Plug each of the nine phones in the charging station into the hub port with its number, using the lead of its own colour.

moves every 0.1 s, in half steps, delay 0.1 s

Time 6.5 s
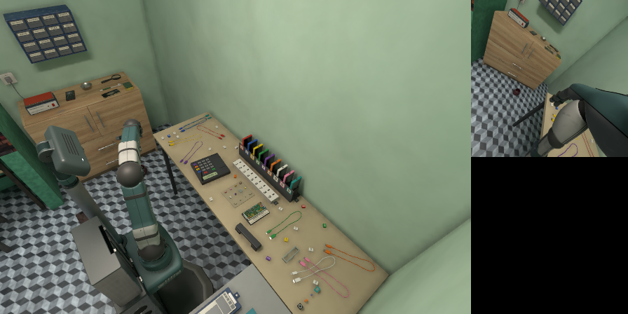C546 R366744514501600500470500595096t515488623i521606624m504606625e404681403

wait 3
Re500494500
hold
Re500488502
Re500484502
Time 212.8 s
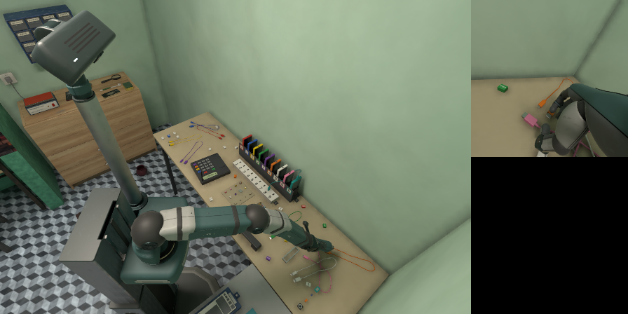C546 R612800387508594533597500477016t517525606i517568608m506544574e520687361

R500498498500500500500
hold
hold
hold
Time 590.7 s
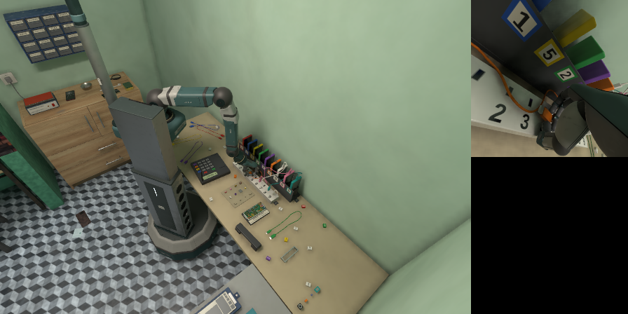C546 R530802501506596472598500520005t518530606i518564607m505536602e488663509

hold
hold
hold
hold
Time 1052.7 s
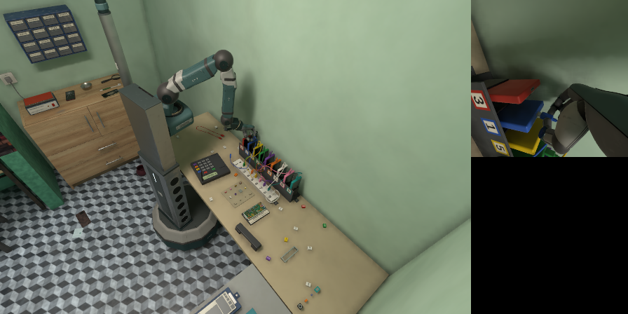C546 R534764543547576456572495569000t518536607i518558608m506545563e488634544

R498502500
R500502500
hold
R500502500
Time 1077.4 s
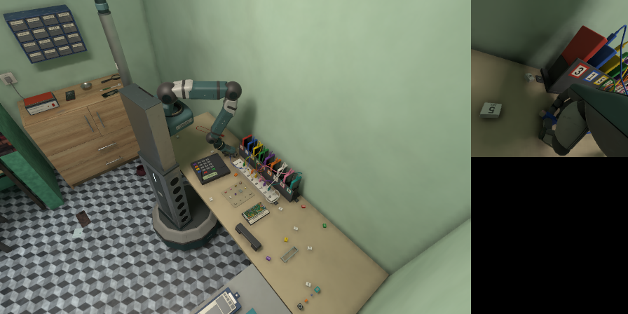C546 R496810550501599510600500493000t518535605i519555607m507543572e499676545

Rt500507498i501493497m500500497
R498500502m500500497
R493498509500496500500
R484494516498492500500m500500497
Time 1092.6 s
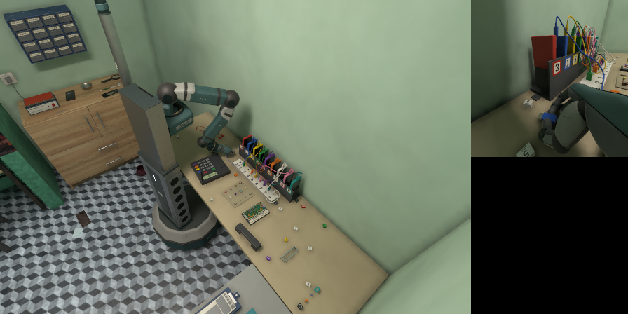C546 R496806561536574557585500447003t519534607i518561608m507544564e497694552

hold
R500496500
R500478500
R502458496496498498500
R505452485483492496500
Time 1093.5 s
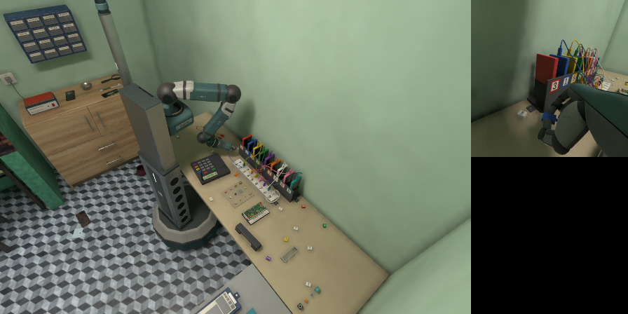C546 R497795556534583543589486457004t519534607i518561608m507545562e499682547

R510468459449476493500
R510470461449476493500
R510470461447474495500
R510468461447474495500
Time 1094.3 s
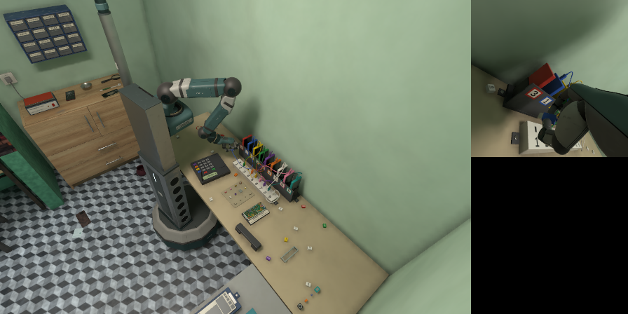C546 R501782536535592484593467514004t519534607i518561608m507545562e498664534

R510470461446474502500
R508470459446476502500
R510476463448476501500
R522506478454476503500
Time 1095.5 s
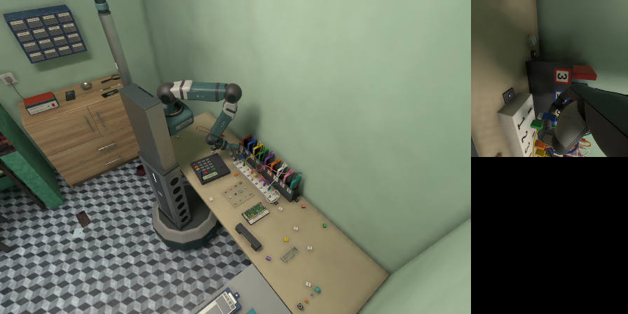C546 R514792527550567445577494564004t519534607i518561608m507545562e499673533

R502510504
hold
hold
hold
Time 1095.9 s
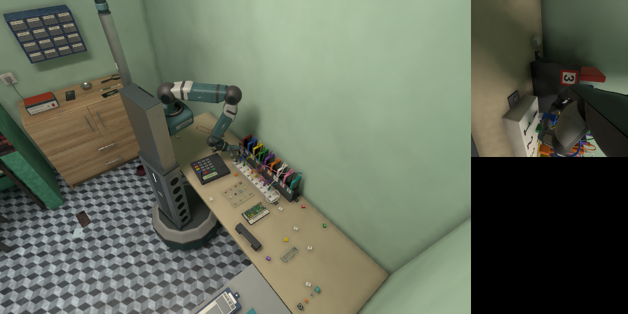C546 R514795528550567446577494564004t519534607i518561608m507545562e499676534

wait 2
R500506502
R500512502500500500500
R498510502
R498506500
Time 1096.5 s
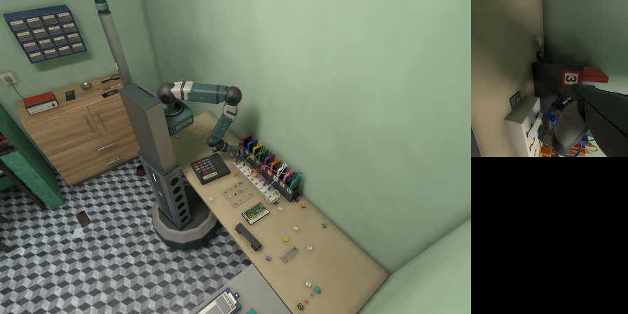C546 R515797528551567446577494564004t519534607i518561608m507545562e499677534

R498504500
R498502500
R496502502
hold
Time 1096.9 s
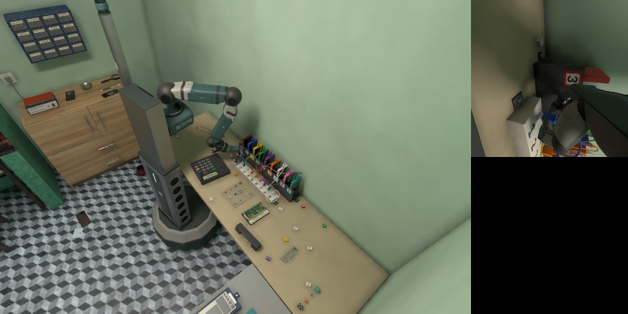C546 R514797528551567446576494564004t518534607i518561608m507545562e499678534

R496502500500500502500
R498502500
hold
hold
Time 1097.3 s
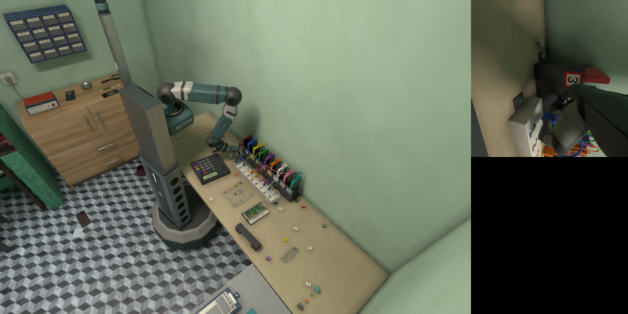C546 R514797528550568446576494564004t518534607i518561608m507545562e499678534

hold
hold
hold
hold
R500502500
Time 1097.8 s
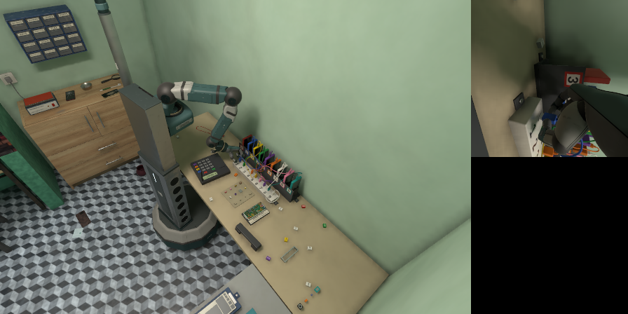C546 R514797528550568446576494564003t518534607i518561608m507545562e499678534

hold
R502504500
hold
R500504500
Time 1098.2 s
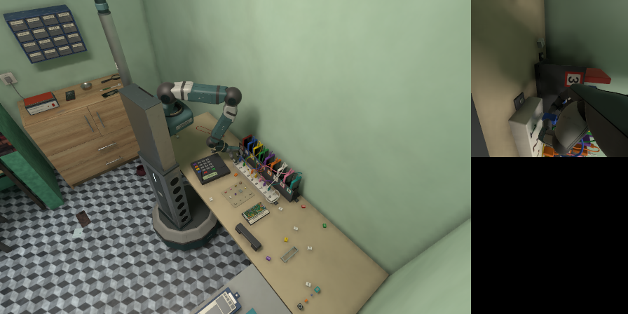C546 R514798528550568446577494564003t518534607i518560608m507545562e499678534

hold
R500504500
R500504500
R500506500
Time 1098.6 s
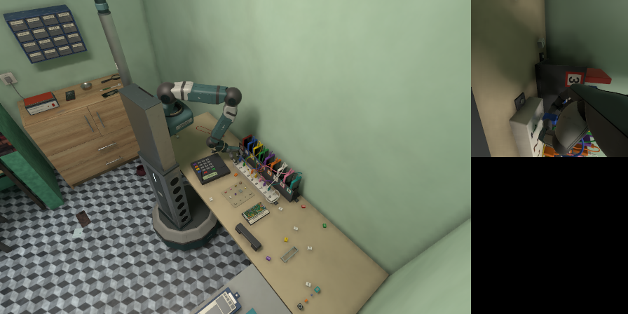C546 R514798528550568446576494564003t517534607i518561608m507545562e499678534

R502506500
hold
R502506498
hold
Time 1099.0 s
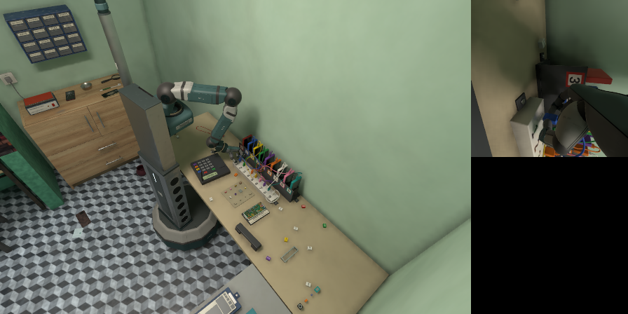C546 R514798528550568446576494564003t517534607i518561608m507545562e499679534

R500508500
hold
hold
hold
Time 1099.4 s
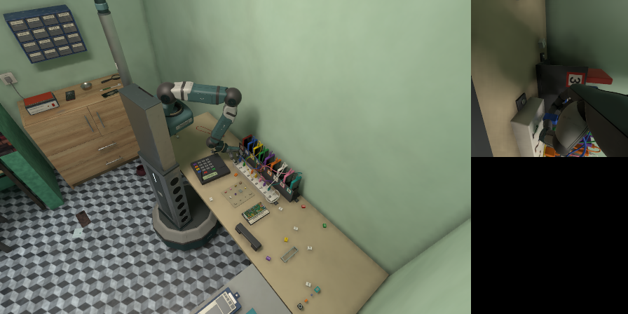C546 R514798528550568446576494564003t517534607i518561608m507545562e499679534

R502508500498500498500
R504506498498498498500
R504506498496498498500
R504506498496498496500
R504506498500500498500
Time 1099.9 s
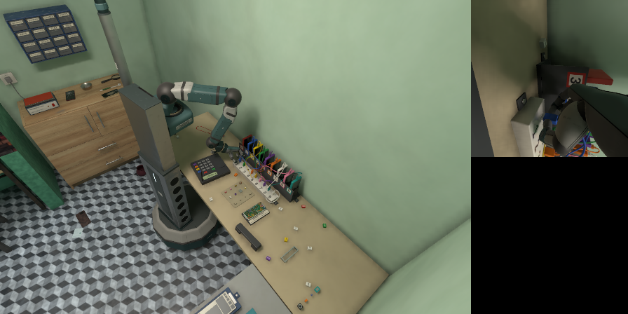C546 R514799528551566446576494565003t517534607i518561608m507545562e499680534

R502504498502502502500
R502504498504502504500
R500504498505504506500
R500504500507504505500
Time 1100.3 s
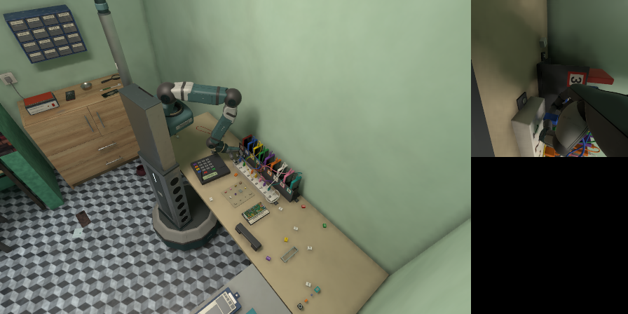C546 R514799528551567446576494564003t517534607i518561608m507545562e499680534

R500506500507504505500
R502506500
R502506500502502504500
R502504500500500500500
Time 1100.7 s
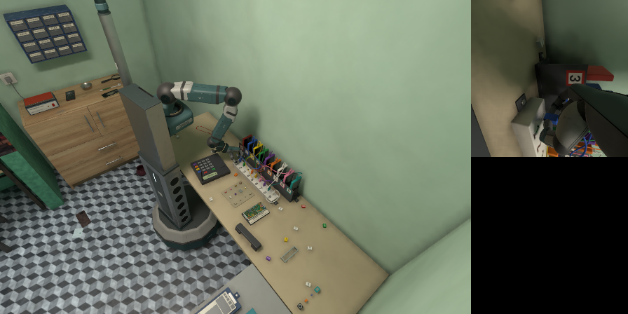C546 R514799528547571448578494562003t516535607i518561608m507545562e499677534

R500504498496498496500
hold
hold
R502504500
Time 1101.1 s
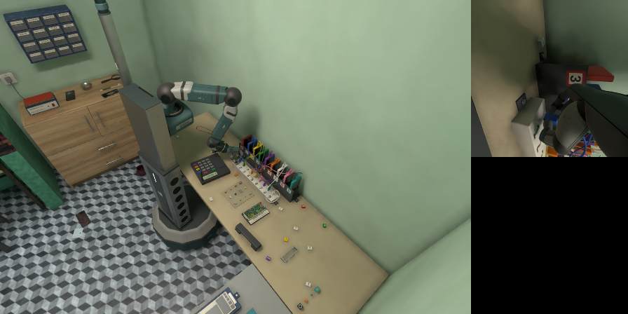C546 R514799528548570447578494563003t516535607i518561608m507545562e499678534

Rt504519488i504483489
R502502500t501507497i501494497
R500498500t500499500i500501500
Rt500497500i500503500
R502498500t500495502i500504500
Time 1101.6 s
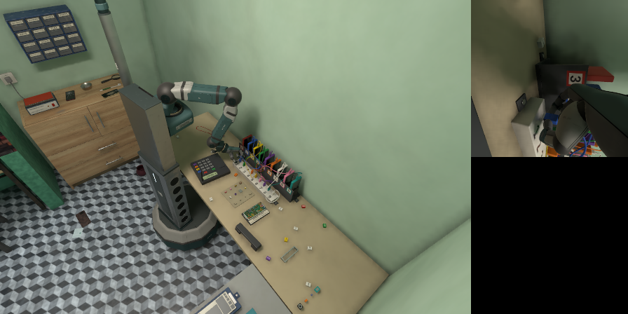C546 R514799528548570447578494563004t516534607i518561608m507545562e499678534

R504488498t500496501
R504476496t500498500m500499502
R504472496t501499499m500499506
R506474495t501499499m500500507
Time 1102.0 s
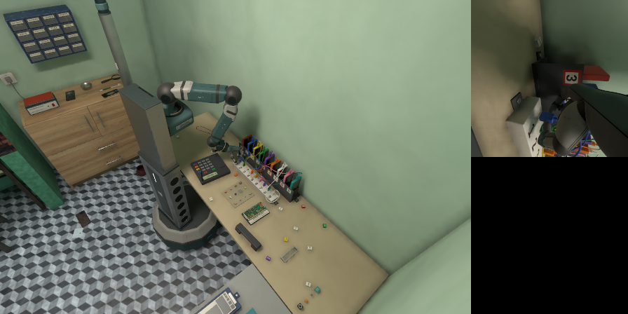C546 R514795528548570447578494562010t516530607i518565608m507544563e499674534

R502486498m500500506
R500496498500500500500m499500506
hold
Rm500499503
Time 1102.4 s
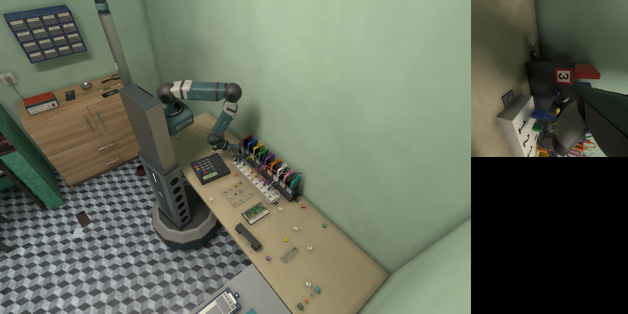C546 R515793527548570446578495562010t517529607i518565608m507544571e499672533

Rm500500502
Rm500500502
hold
hold
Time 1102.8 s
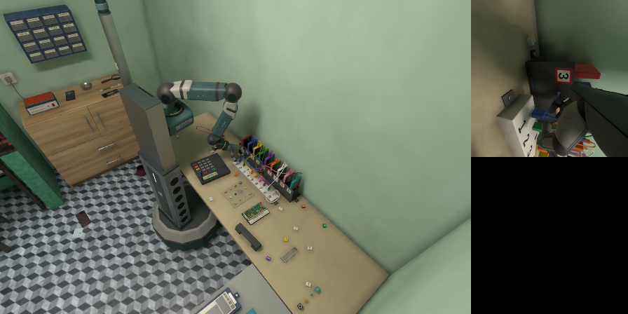C546 R515793527548570446578495562010t517529607i518565608m506544574e499672533

Rm500500501
hold
Rt500505500i500494500
Rm500500499
Rt501504500
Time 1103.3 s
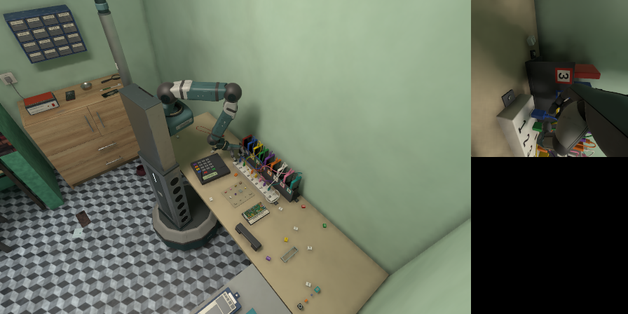C546 R515793527548570446578495562007t517531607i518563608m506543575e499672533

Rt501502500i501494500
Ri501494500
Rt500502500i501494500m500500501
Rt500503500i501494499
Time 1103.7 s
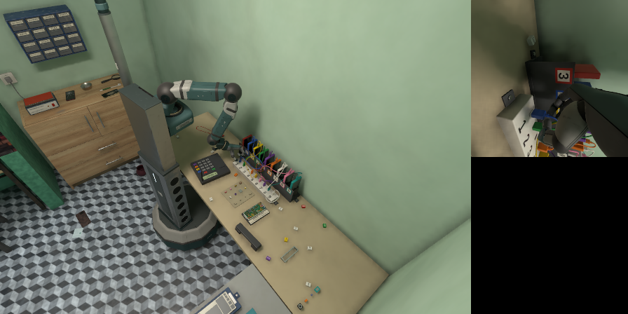C546 R515793527548570446578495562000t518534607i519556609m506543574e499672533

Rt500501500i501494499
Rt500498499i501494498
Rt500501498i500498498
Rt501513493i502490493m500500498
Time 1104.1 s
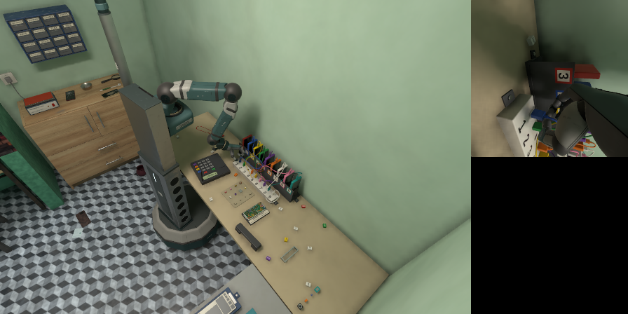C546 R515793527548570446578495562000t518534607i520550608m506543574e499671533

R500500500t502521488i503485488m500500497
Rt502516491i503487491m500500497
Rt501511495i502491494m500500497
Rm500500497
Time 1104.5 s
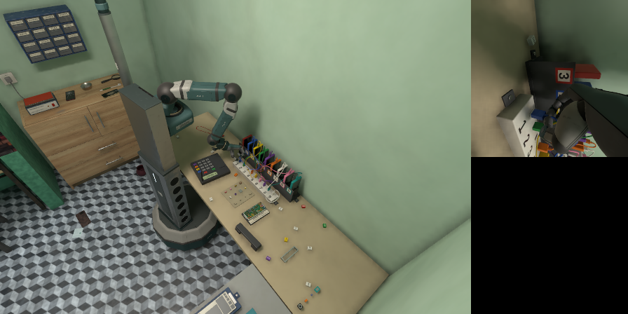C546 R515793527548570446578495562000t519538605i520549606m506544572e499672533

Rm500500497
Rm500500497
R500502500i502490494m500500497
R498508500t501511494m500500497
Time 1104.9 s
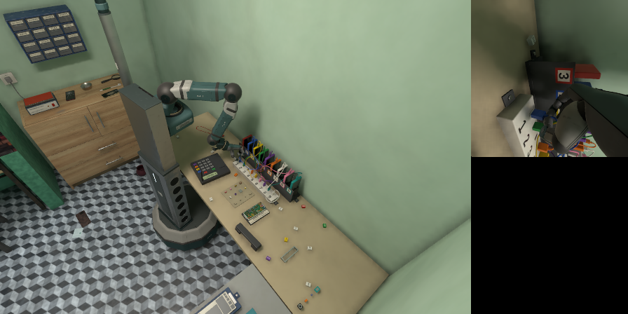C546 R515793527548570446578495562000t518538605i520550606m506544568e499672533

R496512500t501511495m500500497
R496516500500500500500t501513494i502488493m500500497
R500516500496496496500t502515492i503486491m500500497
R500516500491496495500t502517490i503484489m500501498
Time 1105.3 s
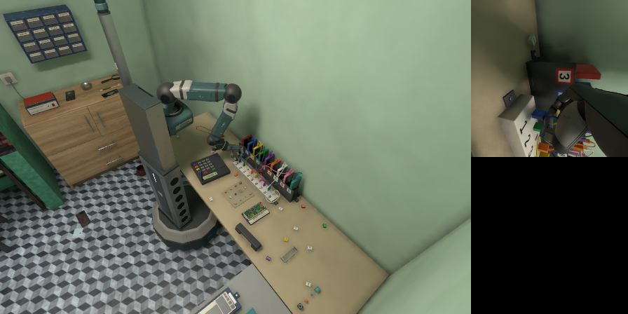C546 R515793527549569446578493562000t518539605i520550606m506544565e499673533

R496516500498500500500t503519488i504483488
R492516499507504507500t503520487i504482487m500501499
R491518495509508511500t503521486i504481486
R491518493509508511500i505480485
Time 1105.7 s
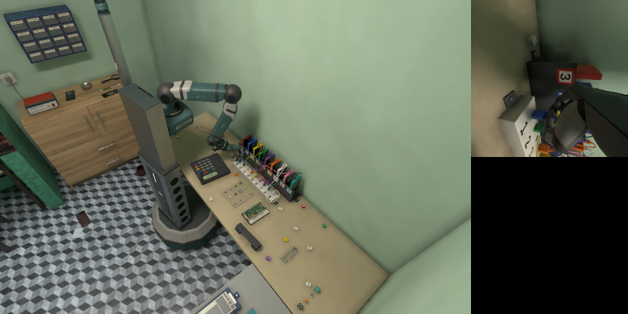C546 R515794527548570447578493562000t518540604i520549605m506545563e499674534

R493520495503504506500
R496522496496498500500
R494522499492496497500
R490522499494496499500
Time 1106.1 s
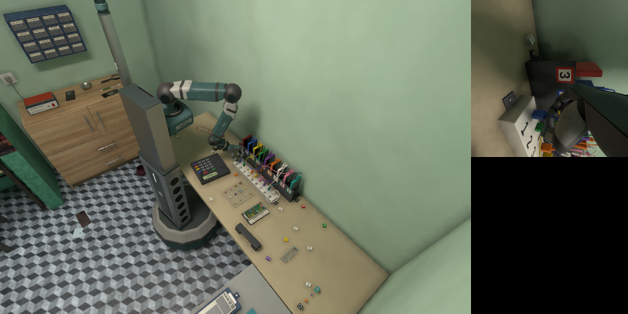C546 R515794527546571448579493561000t518540605i520550606m506545563e499672533

hold
Rt504521485
hold
hold
R490516499t504520486i505480485
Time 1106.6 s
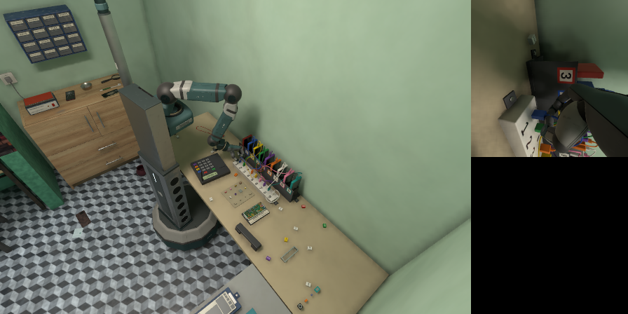C546 R515794527548570447579493561000t518540604i520550606m506545563e499673533

R492512499t502513493i503489492m500500502
R494508499t501499500i500504499m500499508
R494506499t500489502i498515502
R496502500498498500500t501487503i498516503m500499505
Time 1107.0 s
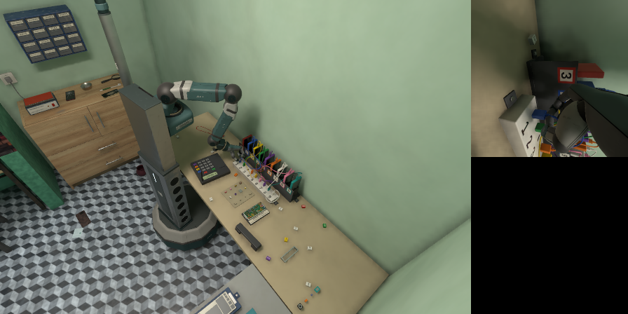C546 R515795527547570447579494562000t517540604i520552605m507544567e499673533

Rt500485504i497516503m500500503
R500498500t500492501i499507501m500500506
Rt500499499i500501500m499500506
R498496500i500497500m499500505
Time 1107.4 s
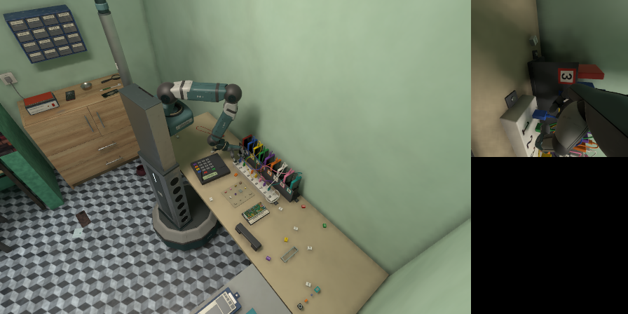C546 R515794527547570447578494562015t517525607i517568608m507544573e499673533

R496494504m500500503
R493492507500498500500t500501500
R489490509t500501500m500500499
R489490507500498500500
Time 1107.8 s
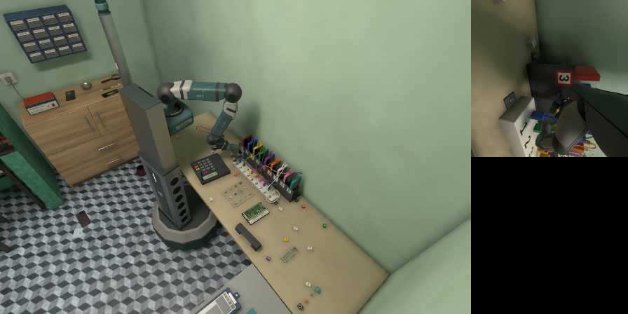C546 R514793528548570447578494563012t518528606i517566608m506543577e499672534

R490494505m500500498
hold
Rm500500499
R500500500
hold
R496498500t500502500i500499499
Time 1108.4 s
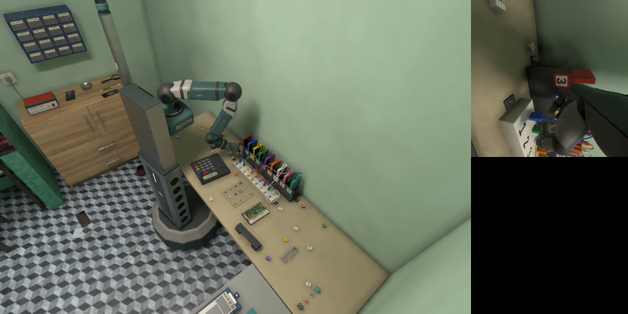C546 R512792529548570448577494563011t518528606i517565608m506543575e499671535

R481484496500502502500t500504499i501496498m500500499
R466472485503506508500t500503500i500497500
R465476455507520513500t500504498i501496498m500500499
R476490428512532517500t500500501i500500501m500500501
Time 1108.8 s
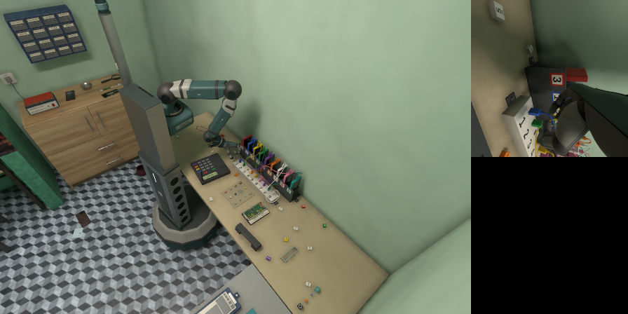C546 R507788527543573447580496560007t518531606i518563607m506543574e499668533

R500508426516532516500t500502499i500496499m500500499
R520522438515530512500t500498501i500501501m500500501
R530528445515526508500
R533528452515524506500
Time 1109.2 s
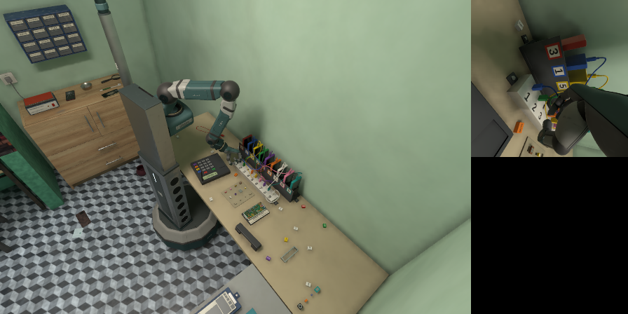C546 R507791513523582448592499540005t518532606i518561607m506543574e496661520

R537526466511516505500
R541524484506508503500
R540520500502500502500
R537516510500496500500
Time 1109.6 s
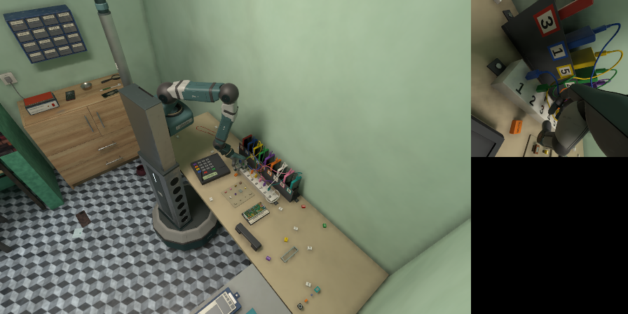C546 R515797507515587452595500530007t518531606i518563608m506543574e495662515

R532510515500494500500
R530506517500494500500
R526504517500494500500
R520502516500496500500
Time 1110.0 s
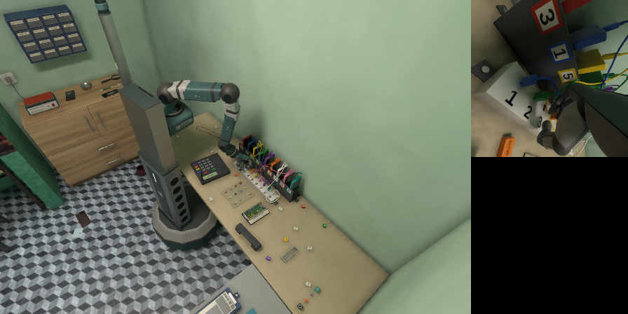C546 R522799509517586453594500535007t518531606i518563608m506543574e496663518

R513500511
R509498507500498500500i499500500
R502500504
hold
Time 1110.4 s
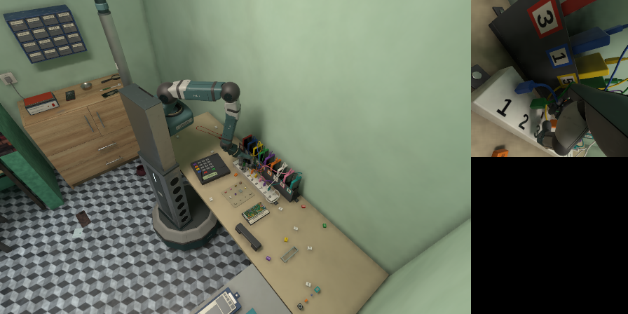C546 R525799511518587453593500537007t518531606i518563608m506543574e496663521

R500500500
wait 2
R505502489500502500500
R510506481500504500500
R510512483500504500500
